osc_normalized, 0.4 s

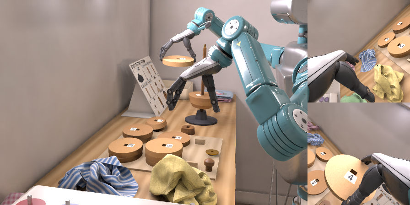R 548 -271 1100, 0 18 -98, 96 26 5, 96, tips 16 -22 117, 22 117 118, 4 113 121. L 409 319 1052, 0 0 -100, -100 0 0, 96, tips 15 12 123, 21 -106 124, 4 -106 125. Base. Camera 313 1260 1289, 21 -95 -24, -98 -22 2

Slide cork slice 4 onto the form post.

[-0.193, -0.466, 0.334, 0.008, 0.005, 0.096, -1.00, 0.000, 0.000, 0.000, 0.000, 0.000, 0.000, -0.004, -0.006, 0.007, 0.000, 0.000, 0.000, 0.000, 0.000, 0.000, -1.00, 0.000, 0.000, 0.000, 0.000, 0.000, 0.000, 0.000, 0.000, 0.000, 0.000, 0.000, 0.000]
